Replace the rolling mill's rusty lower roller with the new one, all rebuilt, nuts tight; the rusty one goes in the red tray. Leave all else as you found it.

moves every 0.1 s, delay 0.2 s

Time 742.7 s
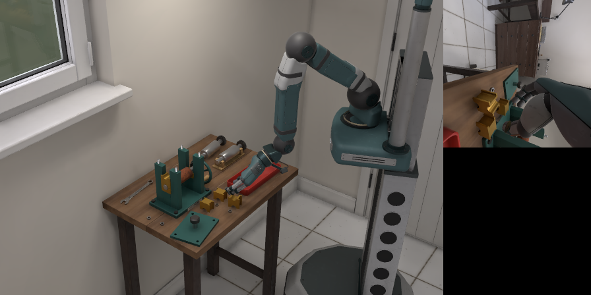C531 R507792670432567531459500409042t515518625i524575626m507576625e562666685

R488449500499502499500
R474460499499504497500
R459472499498505496500
R449485498497506496500
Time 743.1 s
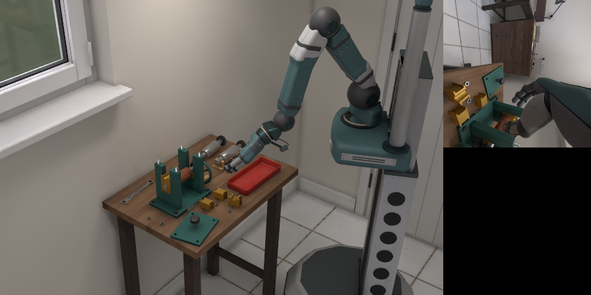C531 R505769669433568531458500409042t515518625i524575626m507576625e581649692

R445493497497506496500
R445497498497506495500
R446497498497506495500
R445497497497506496500
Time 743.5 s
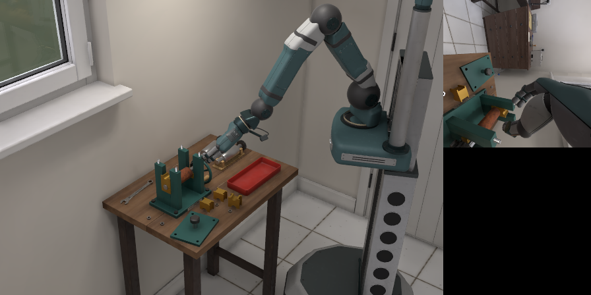C531 R485761669440573534450500413042t515518625i524575626m507576625e579650694

R445498497497505496500
R449505497497505496500
R455515498497505497500
R472529498
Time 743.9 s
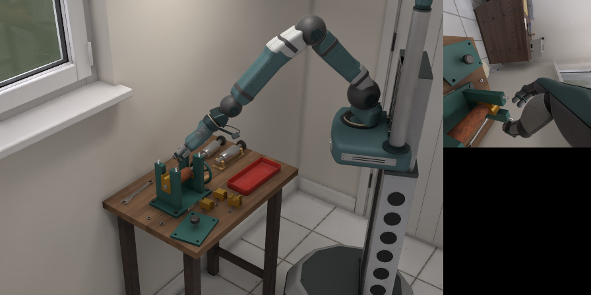C531 R462760668450579536443500418042t515518625i524575626m507576625e567659693

R490540498
R500539499
R501534499
R501526500
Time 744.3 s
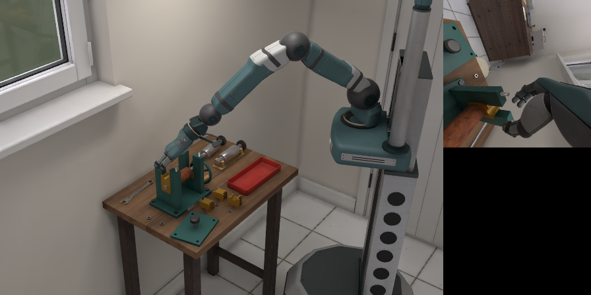C531 R449771667454581536439500421042t515518625i524575626m507576625e556672691

R500518500500500500500
R501508500
hold
R500500499
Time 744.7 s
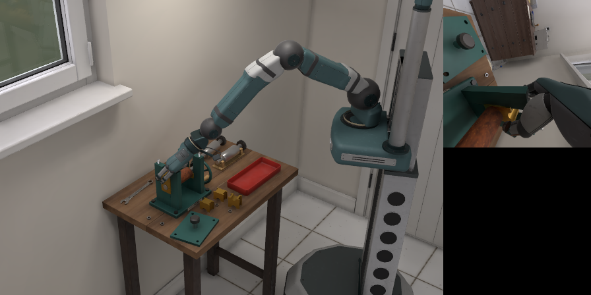C531 R449783667454581536439500421042t515518625i524575626m507576625e552678690

hold
Rt500505500i500494500m500495500
hold
Rt500505500i500494500
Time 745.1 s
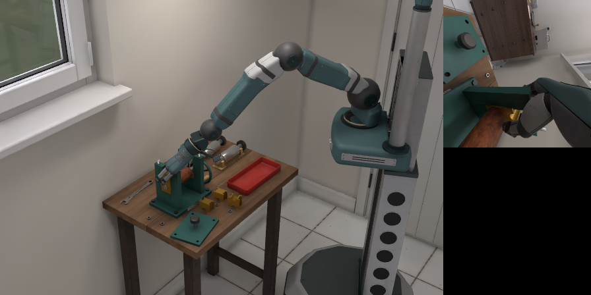C531 R449783667454581536439500421042t515518625i524575626m507576625e552679689

Rt500504500i500494500m500495500
Rt500504500i500494500
Rt500504500i500494500m500495500
Rt500502500i500498500m500495501
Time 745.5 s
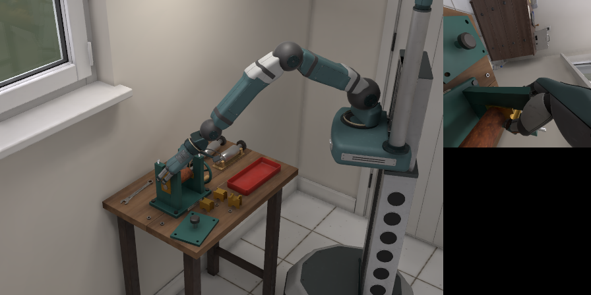C531 R449783667454581536439500421031t516524625i524568626m506570625e552679689

Rt500500499m500495500
Rt500503499i499496499m500500499
Rt501513497i499492498m500497498
Rt501522494i498487496m499492496
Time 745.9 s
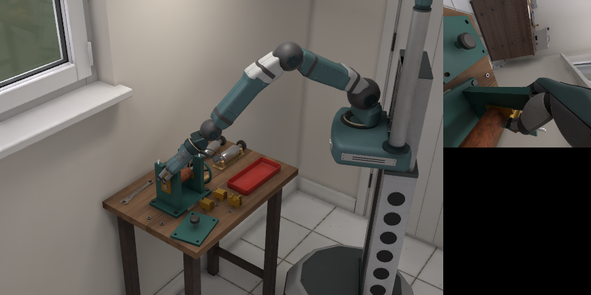C531 R449783667453581536439500421026t515525625i524566626m507565626e552678689

Rt502528491i498485495m499489495
hold
Ri498485495
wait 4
R501493500
R501486499
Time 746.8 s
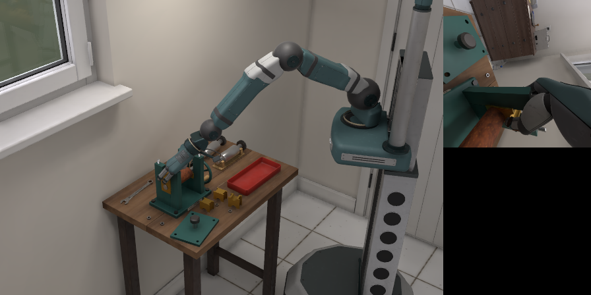C531 R449783667454581536439500421022t515527624i525564626m506565624e552679689

R500477499
R501471500
R501468500
R501468500
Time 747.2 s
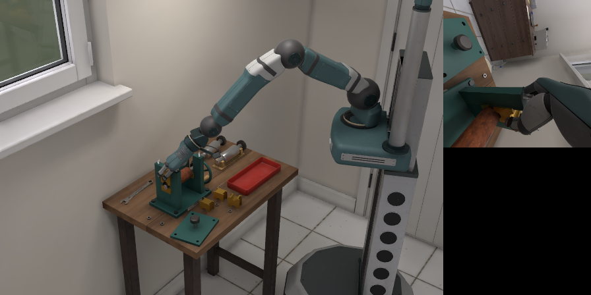C531 R449778667454581536439500421022t515527624i525564626m506565624e553676690

R501467499
R503467499
R514469496500499500500
R528473493500497500500
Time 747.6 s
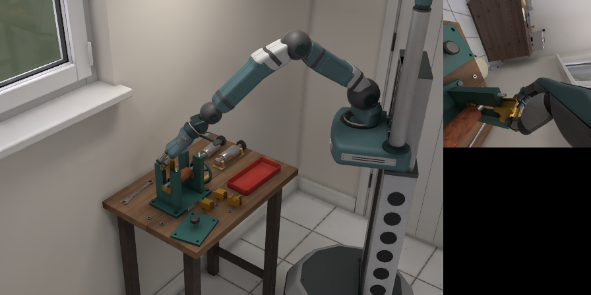C531 R450765666453581536439500421022t515527624i525564626m506565624e558668691

R542484489500496500500
R550496487500495500500
R552503486500495499500
R552504486500495499500
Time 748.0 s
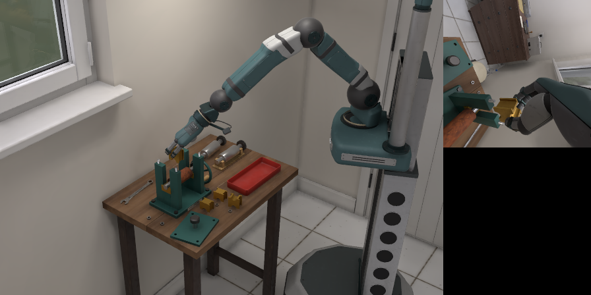C531 R461754663452581534442500418022t515527624i525564626m506565624e568658692

R552508485500494500500
R549514486500494500500
R539528489500495499500
R527541492500497499500
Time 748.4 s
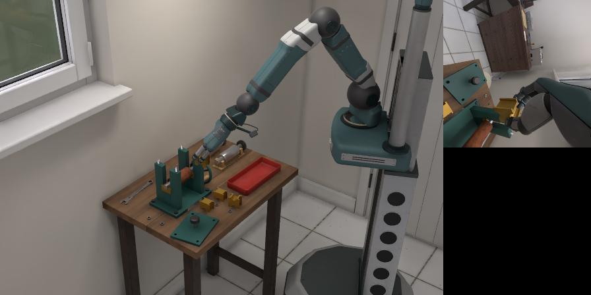C531 R483756657449581530449500414022t515527624i525564626m506565624e580650691

R514550495500498499500
R505553498
R502554499
R501553499
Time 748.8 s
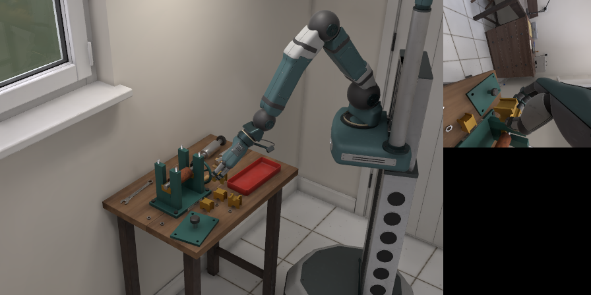C531 R495773654448581527454500411022t515527624i525564626m506565624e576653687

R501548499
R501542500
R501530500
R501519500
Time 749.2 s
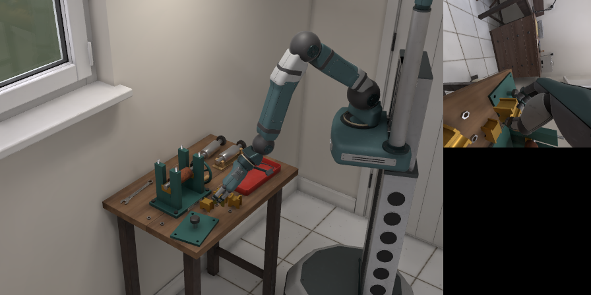C531 R496796654448581527454500411022t515527624i525564626m506565624e562668680

R501513499
R501511500
R500506500t503526491i497484495m500490497
hold
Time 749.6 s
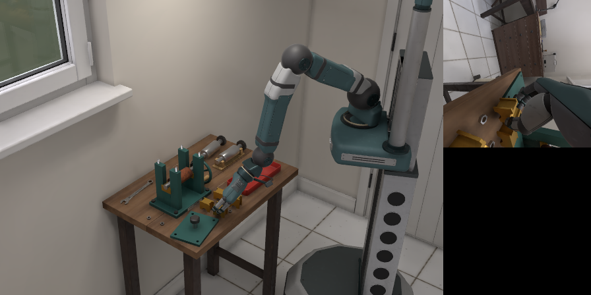C531 R496806654448581527454500411022t515527624i525564626m506565624e557677677

hold
hold
R500501500t502514496i499492497m500495498
Rt500501500i500501500m499500500
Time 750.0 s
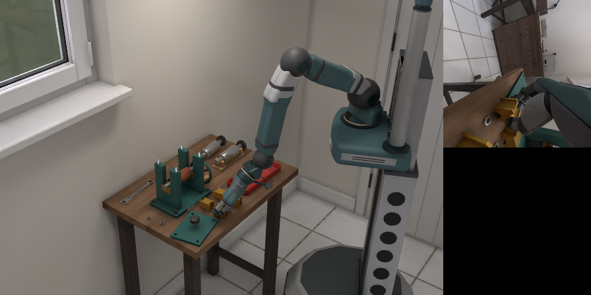C531 R496808654448581527454500411022t515527624i524564626m507565625e556678677

Rt500498500i500502500m500502500
Rt500497500i500505500m500505500
Rt500491500i500512500m500511500
Rt501491499
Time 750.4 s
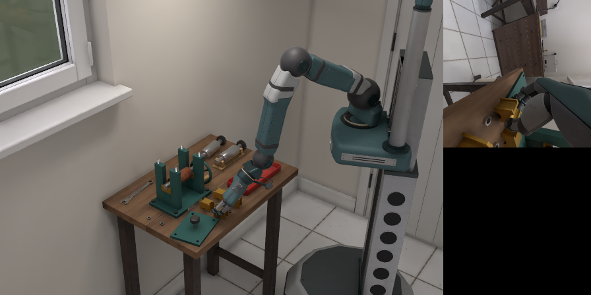C531 R496808654448581527454500411026t515524625i524566626m506566625e556678677

Rt500495500i499507500m500505501
Ri499501499m500501500
Rt500501500
Ri500499500
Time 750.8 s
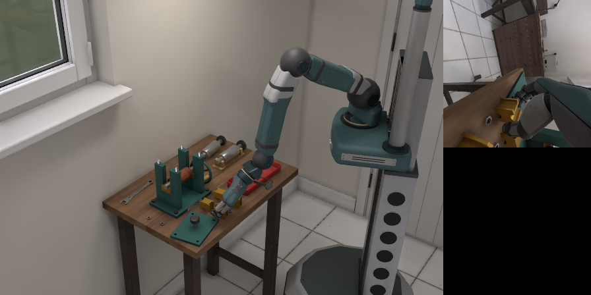C531 R496808654448581527454500411044t515517624i524576625m506575625e556678677

Rt500501500
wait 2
R500488500t500493500i500508500m500508500
R500475500
R500462500i500506500m500506500
R500453501
R500448501
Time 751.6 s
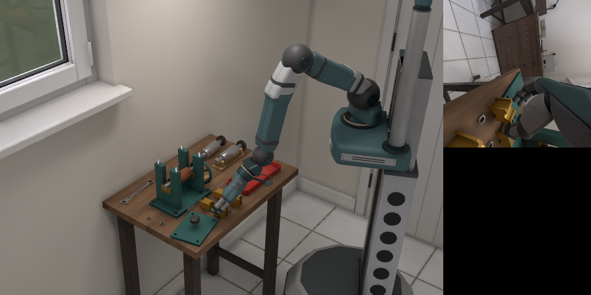C531 R496803654448581527454500411053t515513624i524581626m506581625e558674678

R500447501
R499448501499501499500
R497449502499503498500
R493458505497506495500
